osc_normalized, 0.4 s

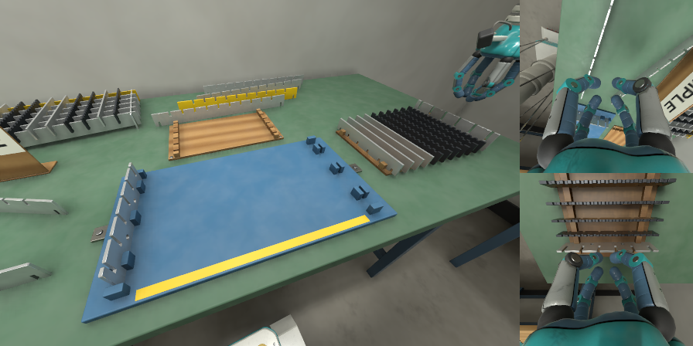R 371 -651 103, -1 3 -100, 65 -76 -3, 19, tips 0 -16 123, 16 0 123, 0 16 123, -16 0 123. L 376 338 162, 1 -1 -100, 44 90 0, 27, tips 0 20 123, 20 0 123, 0 -20 123, -20 0 123. Base. Head -22 44. Camera 152 -31 271, 67 -27 -69, -38 -92 0

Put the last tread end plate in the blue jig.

[0.003, -0.027, -0.015, 0.005, 0.003, 0.017, 0.70, 0.000, 0.000, 0.000, 0.000, 0.000, 0.000, 0.000, 0.000, 0.000, 0.000, 0.000, 0.000, 0.027, 0.175, 0.015, 0.010, 0.009, 0.061, 0.58, 0.000, 0.000, 0.000, 0.000, 0.000, 0.000, 0.000, 0.000, 0.000, 0.000, 0.000, 0.000, 0.000, 0.000, 0.000, 0.000, 0.000]
